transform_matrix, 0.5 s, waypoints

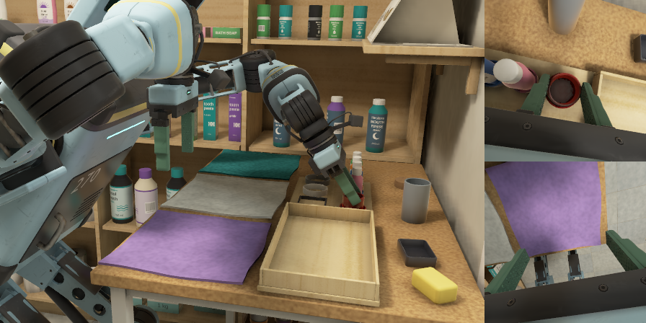R 340 -135 181, 0 0 -100, 0 -100 0, 110. L 649 104 53, 57 -1 -82, -1 -100 1, 44. Base. Camera 620 -892 397, -20 94 -27, 98 22 2
right matrix: 1.000 0.000 0.000 0.340 0.000 -1.000 0.001 -0.135 0.000 -0.001 -1.000 0.181; gripper: 0.110
left matrix: 0.821 -0.007 0.571 0.649 -0.002 -1.000 -0.010 0.104 0.571 0.007 -0.821 0.053; gripper: 0.044
base: 0.000 0.000 0.000

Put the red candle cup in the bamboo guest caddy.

right matrix: 1.000 0.000 0.000 0.340 0.000 -1.000 0.001 -0.134 0.000 -0.001 -1.000 0.181
left matrix: 0.821 -0.008 0.571 0.649 -0.002 -1.000 -0.010 0.104 0.571 0.007 -0.821 0.041; gripper: 0.040
